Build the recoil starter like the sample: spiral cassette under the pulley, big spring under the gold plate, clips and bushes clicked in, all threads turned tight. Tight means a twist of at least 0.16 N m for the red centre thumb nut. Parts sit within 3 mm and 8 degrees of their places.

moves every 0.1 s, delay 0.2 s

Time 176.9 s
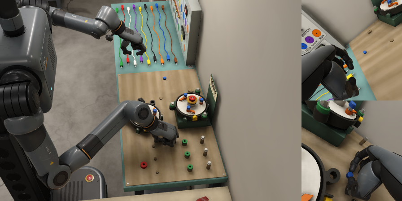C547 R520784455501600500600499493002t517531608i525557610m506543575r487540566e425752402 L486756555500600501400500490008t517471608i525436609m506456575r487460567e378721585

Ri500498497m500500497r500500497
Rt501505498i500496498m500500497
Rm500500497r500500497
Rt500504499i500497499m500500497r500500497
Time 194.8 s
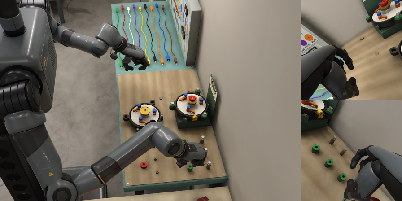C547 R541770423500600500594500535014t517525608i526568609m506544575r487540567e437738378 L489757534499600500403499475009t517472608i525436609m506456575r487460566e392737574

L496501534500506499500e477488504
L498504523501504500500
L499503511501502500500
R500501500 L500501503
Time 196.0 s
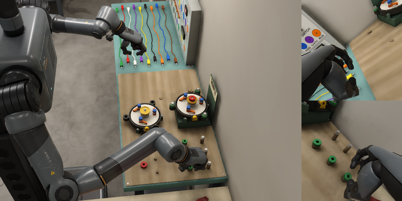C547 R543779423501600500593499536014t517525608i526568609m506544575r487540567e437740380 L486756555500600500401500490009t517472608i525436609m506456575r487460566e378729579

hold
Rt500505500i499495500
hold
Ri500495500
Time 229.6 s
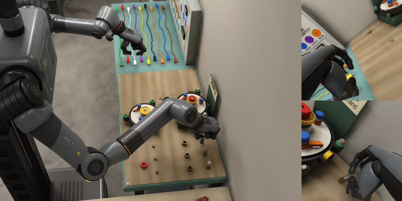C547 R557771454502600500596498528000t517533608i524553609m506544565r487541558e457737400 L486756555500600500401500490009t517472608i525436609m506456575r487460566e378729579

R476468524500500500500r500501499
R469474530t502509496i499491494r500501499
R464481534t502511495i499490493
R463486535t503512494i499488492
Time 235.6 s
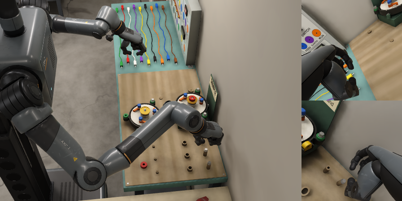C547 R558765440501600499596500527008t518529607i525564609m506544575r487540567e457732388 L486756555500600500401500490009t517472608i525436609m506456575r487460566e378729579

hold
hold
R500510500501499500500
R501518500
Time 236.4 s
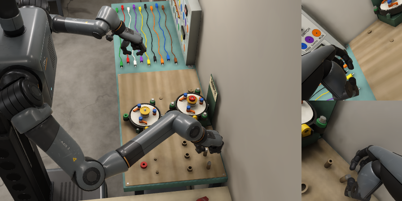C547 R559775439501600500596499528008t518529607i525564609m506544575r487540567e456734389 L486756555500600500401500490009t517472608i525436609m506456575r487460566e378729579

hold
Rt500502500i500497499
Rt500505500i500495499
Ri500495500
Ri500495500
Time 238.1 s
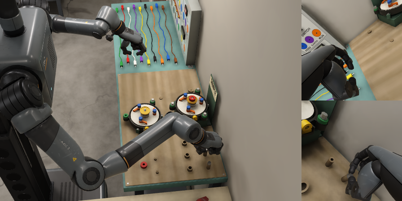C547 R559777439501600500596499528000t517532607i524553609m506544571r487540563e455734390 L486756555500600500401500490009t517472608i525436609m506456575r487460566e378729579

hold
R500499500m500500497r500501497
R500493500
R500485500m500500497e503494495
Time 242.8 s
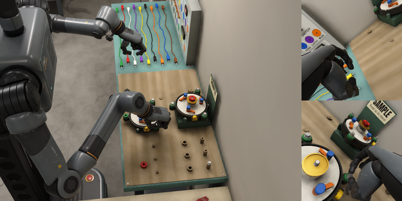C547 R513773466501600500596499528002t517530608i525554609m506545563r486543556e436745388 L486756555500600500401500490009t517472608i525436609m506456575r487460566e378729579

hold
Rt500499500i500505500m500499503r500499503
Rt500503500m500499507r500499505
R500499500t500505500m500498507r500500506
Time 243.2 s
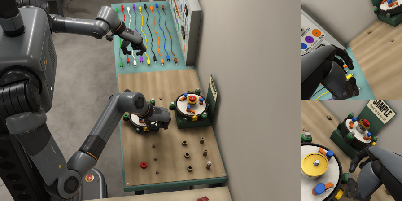C547 R513774466501600500596499528008t517526607i525558609m506545563r486543556e436745388 L486756555500600500401500490009t517472608i525436609m506456575r487460566e378729579

R500493500m500500507r500499505
R501487499t500499500i500503500m500500505r500499505
R508486494t500499500m500501504r500499504
R516487486r500499503
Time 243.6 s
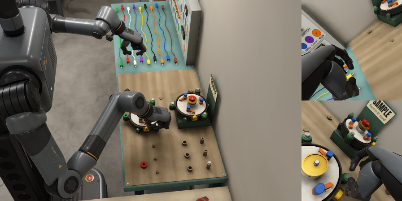C547 R513773466501600500596499528006t517530608i525561609m506543571r487542562e436745388 L486756555500600500401500490009t517472608i525436609m506456575r487460566e378729579

R526491476
R535493469
R539494466
R539496465e514485488
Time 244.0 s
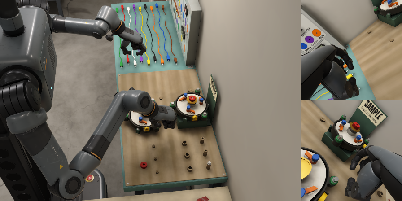C547 R519767461501600500596499528008t517529608i525564609m506544574r487540566e439742386 L486756555500600500401500490009t517472608i525436609m506456575r487460566e378729579

R540497465e515485489
R540498465
R539500465
R539501465
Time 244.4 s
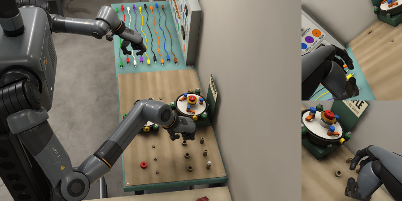C547 R537765446501600500596499528008t517529608i526564609m506544575r487540566e445736381 L486756555500600500401500490009t517472608i525436609m506456575r487460566e378728579

R536503467
R532505471
R522508481
R512509490
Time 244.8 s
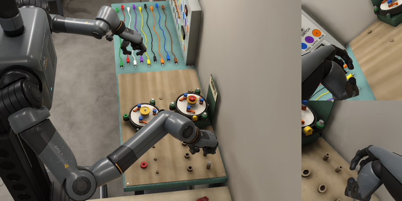C547 R551765432501600500596499528008t517529608i526564609m506544575r487540566e452731380 L486756555500600500401500490009t517472608i525436609m506456575r487460566e378729579

R504506496
hold
hold
hold
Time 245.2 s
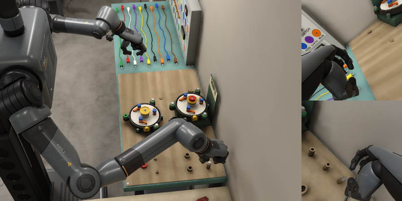C547 R560769425501600500596499528008t517529608i526564609m506544575r487540566e454729381 L486756555500600500401500490009t517472608i525436609m506456575r487460566e378729579

R500510500500501500500
R501518500
R501519500
R500514500
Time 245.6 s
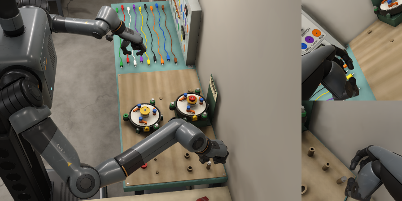C547 R560770425501600500596499528008t517529608i526564609m506544575r487540566e454730381 L486756555500600500401500490009t517472608i525436609m506456575r487460566e378729579

R499508500
R500503500
hold
Rt500503500i500497500
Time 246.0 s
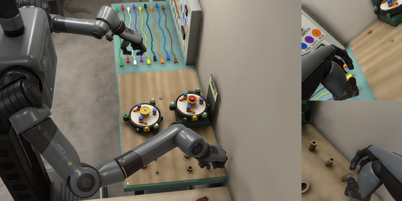C547 R560776425501600500596499527008t517529608i526564609m506544575r487540566e453731383 L486756555500600500401500490009t517472608i525436609m506456575r487460566e378729579

Rt500505500i500495500
Rt500505500i500495500
Ri500495500
Rt500498500i499495500
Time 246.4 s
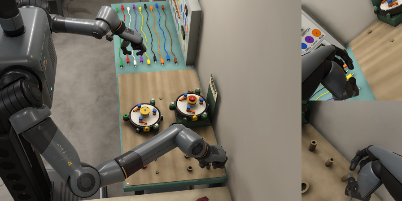C547 R560777425501600500596499527005t517531608i525562609m506544575r487540566e453731383 L486756555500600500401500490009t517472608i525436609m506456575r487460566e378729579

R500500500i499495500
Ri499494500
Rt500501499i500499499
Rt501508497i500496496m500500499r500500499
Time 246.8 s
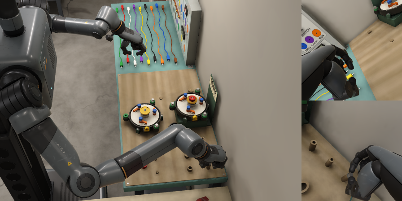C547 R560777425501600500596499527001t517532608i525556609m506544575r487540566e453731383 L486756555500600500401500490009t517472608i525436609m506456575r487460566e378729579

Rt502514494i500491493m500500497r500500497
Rt502516493i499487491
Rt502510496i499490494m500500497r500500497
Rt501505498i499494497m500500497r500500497
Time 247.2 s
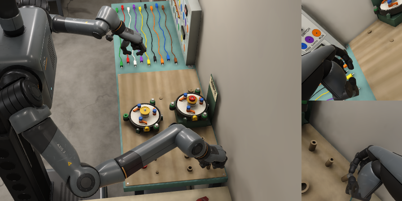C547 R560777425501600500596499527000t517533607i525554608m506544573r487540565e453731383 L486756555500600500401500490009t517472608i525436609m506456575r487460566e378729579

Rm500500497
Rm500500497r500500497
R500498500m500500497r500500497
R500492500t502507498i500493496m500500497
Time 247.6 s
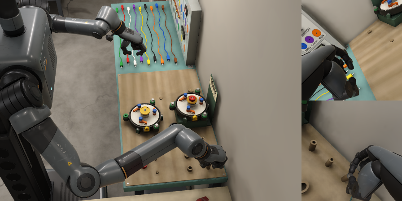C547 R560777425501600500596499527000t517533607i525554609m506544569r487540561e453731383 L486756555500600500401500490009t517472608i525436609m506456575r487460566e378729579

R500485500m500500497r500501498
R500479500
R498476502m500501498r500501499
R490479507
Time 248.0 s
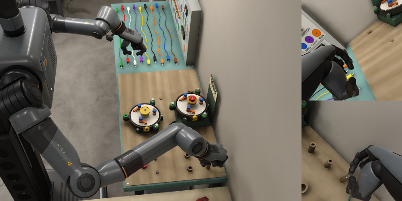C547 R560773425501600500596499527000t517533607i525554609m506544566r487541558e454731382 L486756555500600500401500490009t517472608i525436609m506456575r487460566e378729579

R480485514r500501499
R469489521t501508497i499492495m500500499
R462490526r500501499
R458492529t502509496i499490494
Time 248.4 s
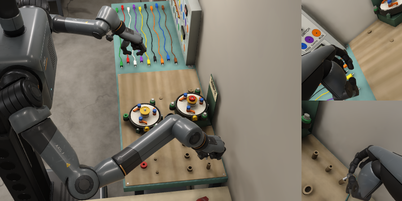C547 R556765428501600500596499527000t517533608i525554609m506545564r487542557e452730380 L486756555500600500401500490009t517472608i525436609m506456575r487460566e378729579

R457494530t503511495i499489493e485508498
R457495531t503512494i499488492
R457495530t503514493i499487491
R458495530t504515493i499485490
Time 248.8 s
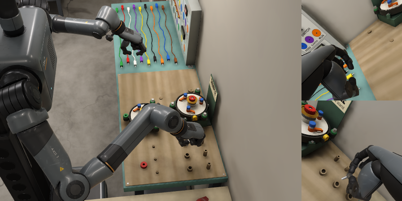C547 R538761440502600500596499527000t516534608i525554609m506545563r486543557e445735379 L486756555500600500401500490009t517472608i525436609m506456575r487460566e378728579

R458496530
R457497531t504515492
R457498531
R457499530
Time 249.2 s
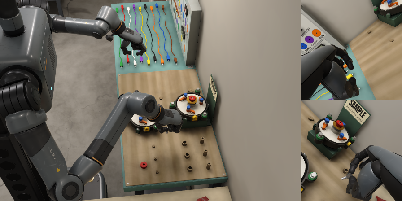C547 R520760453501600500596499527000t516534608i525554609m506545563r486543556e439739380 L486756555500600500401500490009t517472608i525436609m506456575r487460566e378728579

R457499530
R457501530
R458503530
R460507529
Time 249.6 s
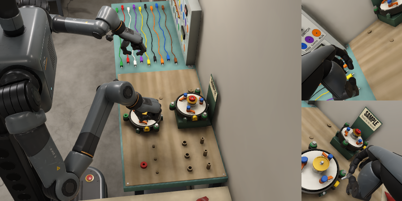C547 R504759464501600500596499527000t516534608i524553609m506545563r486543556e435744386 L486756555500600500401500490009t517472608i525436609m506456575r487460566e378728579

R464510526e494507513
R475513517
R487514509
R495510503t504514493i499487491
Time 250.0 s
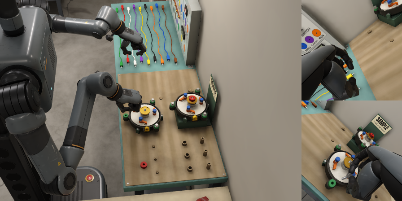C547 R484762478501600500596499527000t516534608i524553609m506545563r486543556e431748392 L486756555500600500401500490009t517472608i525436609m506456575r487460566e378728579

Rt503509496i499491494
Rt503507497i500493495
R500500500
hold
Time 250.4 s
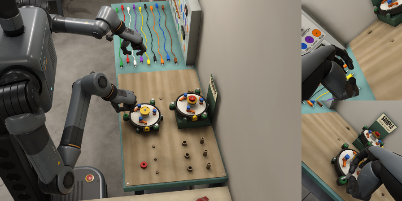C547 R480766481501600500596499527000t517534608i524553609m506545563r486543556e429748393 L486756555500600500401500490009t517472608i525436609m506456575r487460566e378728579

R501500499498500500500t502507497
R502500498496500499500
R502500499496500499500
R502500499496500499500
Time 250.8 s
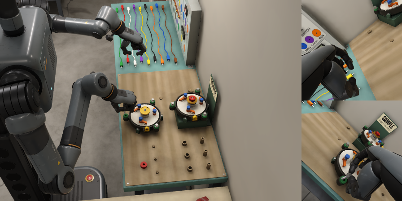C547 R481766480501600499596499528000t517533608i525554609m506545563r486543556e430748393 L486756555500600500401500490009t517472608i525436609m506456575r487460566e378728579

hold
hold
hold
hold
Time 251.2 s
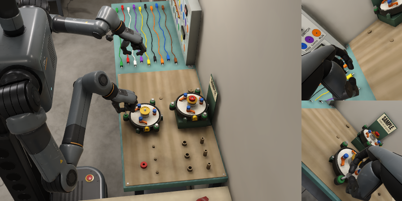C547 R481766480502600494596499527000t517533608i525554609m506545563r486543556e432748394 L486756555500600500401500490009t517472608i525436609m506456575r487460566e378728579

R501502499
R501508499
R500515500
R500518500
R500517500
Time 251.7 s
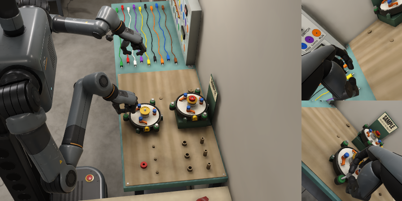C547 R482768480502600494596499528000t517533608i525554609m506545563r486543556e431748394 L486756555500600500401500490009t517472608i525436609m506456575r487460566e378728579

R500510500
hold
R500503499t502509496i499492495
Rt502511495i499491494
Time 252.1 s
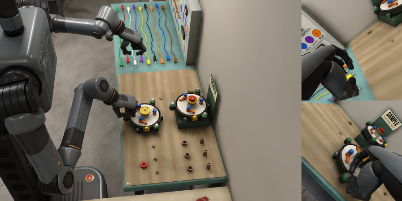C547 R482773480503600494596499527000t517533608i524553608m506545563r486543556e429748393 L486756555500600500401500490009t517472608i525436609m506456575r487460566e378728579

Rt503513494i499489493
R500501500t503515493i499488492
R500500500t502512495i499490494
Rt501504498i500496498
R500500500t500499500i500501500
Rt500498500
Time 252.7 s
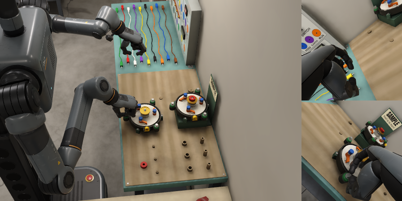C547 R482773480502600494596499527000t516533608i524553609m506545563r486543556e429748393 L486756555500600500401500490009t517472608i525436609m506456575r487460566e378728579

Rt500497500i500503500
Rt500497500i500503500
Rt501496500i501505500m500500501r500500501
Rt501499500i501506500m500499505r500499505
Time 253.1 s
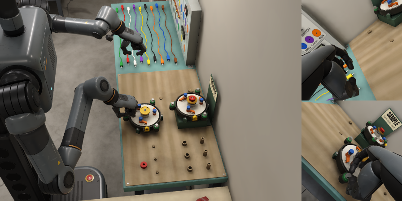C547 R482773480502600494596499528002t516531607i525555609m506545563r486543556e429748393 L486756555500600500401500490009t517472608i525436609m506456575r487460566e378728579

Rt500501500m500500506r500497506
Rt500502500m500500506r500498507
R500499500m500500506r500499505
R500493500m500500505r500500504
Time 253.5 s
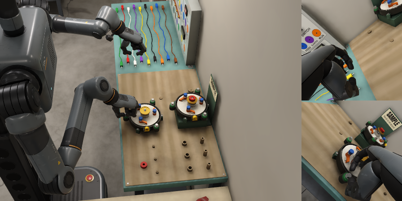C547 R482773480502600494596499528006t517530608i525561609m506544568r487540562e429748393 L486756555500600500401500490009t517472608i525436609m506456575r487460566e378728579

R500487499500499500500t500497500i500503500m500500504
R503487492500492500500t500492500i501509500m500500502
R506491484500483500500e506485469
R509496474501474501500e505474451
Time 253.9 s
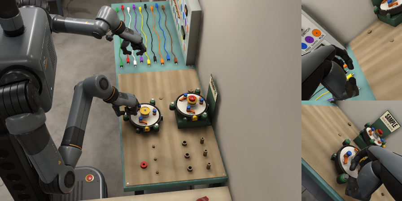C547 R482770479502600494596499529008t517529607i525563609m506544574r487540566e430748393 L486756555500600500401500490009t517472608i525436609m506456575r487460566e378728579

R511498467501468501500e503463441
R511500464501464501500
R511501464501462501500
R512502464502462502500
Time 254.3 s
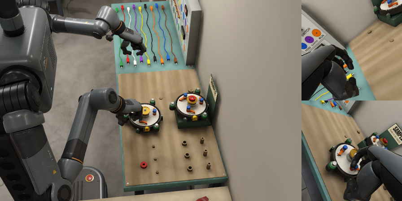C547 R486768468504600495576500565017t517523607i526570609m506544575r487540566e432738375 L486756555500600500401500490009t517472608i525436609m506456575r487460566e378728579

R512503464501463502500
R513504463501463502500
R514504463501463502500
R514505463501463502500
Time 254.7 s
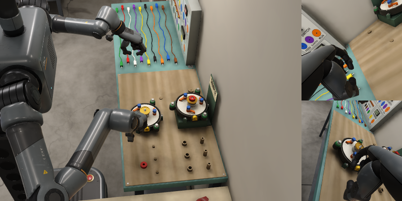C547 R491769452504600498530501596018t517523607i526570609m506544575r487540566e436713355 L486756555500600500401500490009t517472608i525436609m506456575r487460566e378728579

R513506465500463502500
R511507467500465502500
R510508471500468502500
R507511479500477502500
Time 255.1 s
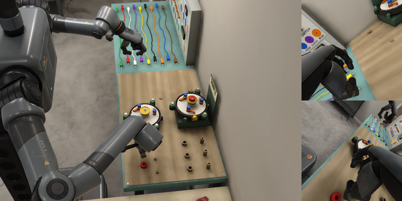C547 R496771437503600500476501597018t517523607i526570609m506544575r487540566e443699353 L486756555500600500401500490009t517472608i525436609m506456575r487460566e378728579

R504512488499486502500
R501509494
hold
hold
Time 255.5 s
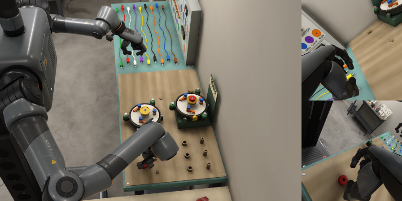C547 R499775429501600500449500586018t517523607i526570609m506544575r487540566e448702356 L486756555500600500401500490009t517472608i525436609m506456575r487460566e378728579

hold
R501510501500499500500
R501520501
R501520501
R501513500
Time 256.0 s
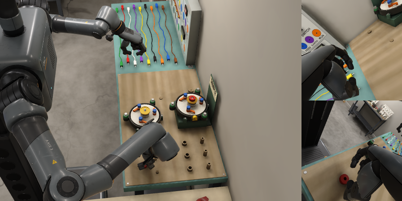C547 R499777429501600500448501586018t517523607i526570609m506544575r487540566e449704357 L486756555500600500401500490009t517472608i525436609m506456575r487460566e378728579

R500506500
hold
hold
Rt500503500i500498500
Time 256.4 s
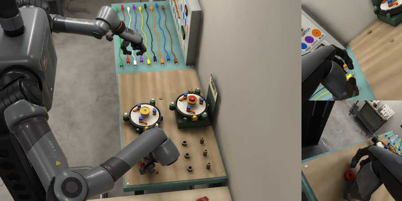C547 R500783429501600500448500586018t517523607i526570609m506544575r487540566e449707359 L486756555500600500401500490009t517472608i525436609m506456575r487460566e378728579

Rt500505500i499495500
hold
Ri499495500
Ri499495500
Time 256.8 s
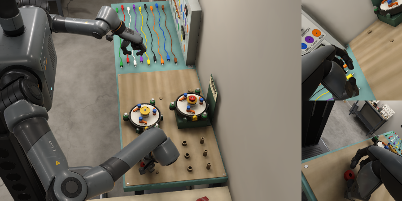C547 R500783429501600500448501586013t517526607i526567609m506544575r487540566e449707359 L486756555500600500401500490009t517472608i525436609m506456575r487460566e378728579

Rt500501500
Rt500502500i499495500
Rt501502499i500497499
Ri500497498m500500498r500500498
Rt501506498i500495498m500500497r500500497
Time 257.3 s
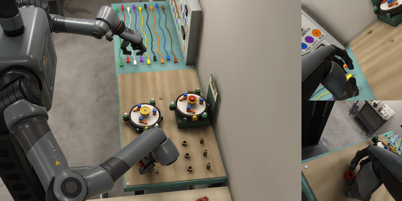C547 R500783429501600500448501586009t517527608i525562609m506544575r487540566e449707359 L486756555500600500401500490009t517472608i525436609m506456575r487460566e378728579

Ri500494497
Rt500507498i499493497m500500497r500500497
Rm500500497r500500497
R500500500t501508497i500492496m500500497
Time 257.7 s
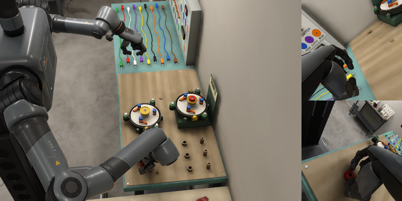C547 R500783429501600500448501586009t517528608i525562609m506544572r487540564e449707359 L486756555500600500401500490009t517472608i525436609m506456575r487460566e378728579

R500494500
R500487501500499500500t501509497i499491496m500500497r500501498
R500483509500490499500t501510496i499490495
R500483518500479500500
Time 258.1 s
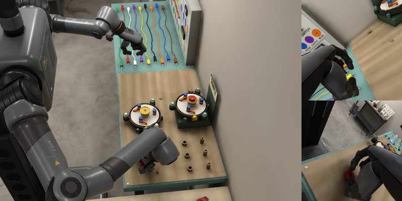C547 R499782429501600500448501585009t517528608i525562609m506544568r487540561e449706359 L486756555500600500401500490009t517472608i525436609m506456575r487460566e378728579

R500484526500469500500t502512495i499489494m500500498r500501498
R500485531500463500500
R499486533500461500500
R500487532499460500500
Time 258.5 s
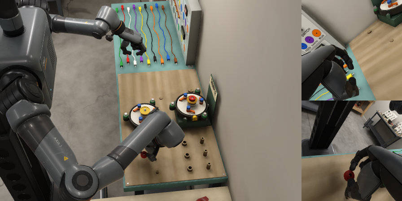C547 R499775437502600500422501562009t517528608i525562609m506544566r487542559e456707364 L486756555500600501401500490009t517472608i525436609m506456575r487460566e378728579

R500488532499460500500t502513495i499488494m500501499r500501499
R499488533500460500500e532490544
R499489533500461500500e534473544
R499490533500461500500e533462547
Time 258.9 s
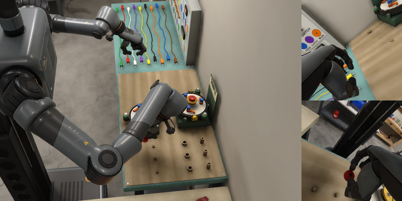C547 R499769451501600500400501508009t517528608i525562609m506545564r486543557e471709382 L486756555500600501401500490009t517472608i525436609m506456575r487460566e378728579

R499491533500461500500e527459549
R499491532500461500500e521457552
R499492532500461500500e513465550
R499493531500461500500e506474547
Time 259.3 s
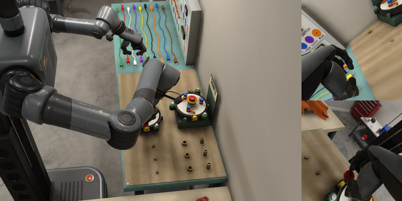C547 R499765466501600500413501451009t517528608i525562609m506545564r486543557e484695401 L486756555500600501401500490009t517472608i525436609m506456575r487460566e378728579

R499495529500463500500e502481542
R500497526500467500500
R499501519500477500500
R500504512501486500500
